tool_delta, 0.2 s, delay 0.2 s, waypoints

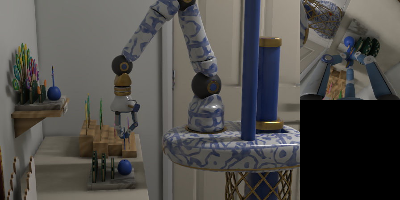R -101 445 1537, 0 100 -2, -100 0 -8, 0, tips 0 -9 145, 5 3 145, -5 3 145. Base. Camera 1394, 0 20 98, 100 1 0

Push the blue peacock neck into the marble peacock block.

R499501506501499500543t500529479i466480463m535480463 B500500500
